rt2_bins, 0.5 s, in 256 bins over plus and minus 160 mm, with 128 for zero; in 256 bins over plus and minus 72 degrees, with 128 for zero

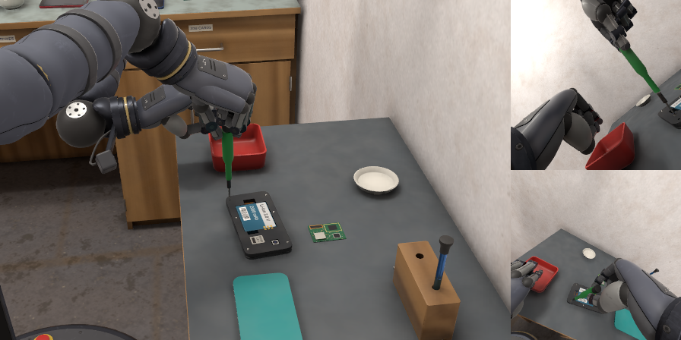R 414 -88 1030, -1 21 -98, 98 19 3, 3, tips 16 35 125, 16 60 126, 7 45 62, -10 43 56, -22 42 51. L 394 50 963, 78 31 -54, -55 -5 -83, 0, tips 21 -44 80, 18 -46 124, 6 -43 74, -10 -40 66, -22 -39 59. Base. Camera 509 -868 1489, -6 83 -56, 100 7 -1

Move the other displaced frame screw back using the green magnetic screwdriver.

0 130 109 122 147 130 128 255 128 128 128 128 128 128 128 128 128 128 128 128 128 128 128 128 128 128 128 128 128 255 128 128 128 128 128 128 128 128 128 128 128 128 128 128 128 128 128 128
